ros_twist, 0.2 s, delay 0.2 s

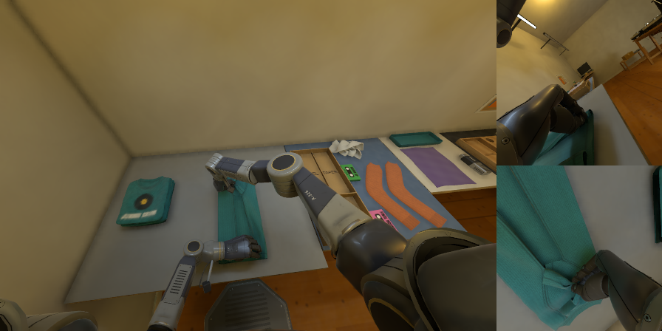R 592 7 37, 43 -58 -70, -18 70 -69, 0, tips 15 36 125, 20 49 125, 2 47 125, -12 46 121, -28 50 109. L 261 -65 30, -1 -66 -75, 1 75 -66, 0, tips 13 -43 123, 21 -46 124, 4 -52 126, -12 -47 122, -28 -49 109. Base. Camera 110 -10 740, 65 -9 -76, -14 -99 0

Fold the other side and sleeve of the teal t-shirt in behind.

right_twist: {linear: {x: -0.003, y: 0.008, z: 0.008}, angular: {x: 0.00, y: 0.00, z: 0.00}}
right_gripper: {position: 0.020}
right_thumb: {thumb_x: -0.013, thumb_y: -0.167, thumb_z: 0.047}
right_index: {index_x: 0.006, index_y: 0.129, index_z: 0.024}
right_middle: {middle_x: -0.005, middle_y: 0.098, middle_z: 0.015}
right_ring: {ring_x: -0.002, ring_y: 0.080, ring_z: 0.000}
right_little: {little_x: 0.001, little_y: 0.077, little_z: -0.001}
left_twist: {linear: {x: 0.001, y: 0.009, z: 0.007}, angular: {x: 0.00, y: 0.00, z: 0.00}}
left_gripper: {position: 0.020}
left_thumb: {thumb_x: -0.012, thumb_y: 0.164, thumb_z: 0.045}
left_index: {index_x: 0.010, index_y: -0.127, index_z: 0.030}
left_middle: {middle_x: -0.002, middle_y: -0.096, middle_z: 0.015}
left_ring: {ring_x: 0.000, ring_y: -0.072, ring_z: 0.002}
left_little: {little_x: -0.001, little_y: -0.076, little_z: 0.000}
cmd_vel: {linear: {x: 0.000, y: 0.000}, angular: {z: 0.00}}
